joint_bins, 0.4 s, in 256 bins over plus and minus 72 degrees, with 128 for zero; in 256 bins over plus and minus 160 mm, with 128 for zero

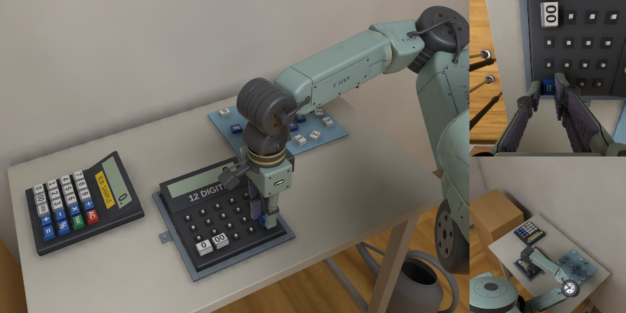R joints 29 109 -75 131 -66 89 10, 483 221 872, 0 0 -100, 100 6 0, 20. Torso joints 568. Base. Camera -9 459 1510, 70 -26 -67, -38 -92 -4

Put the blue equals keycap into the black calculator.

128 127 126 129 126 127 128 31 128 128 128 128
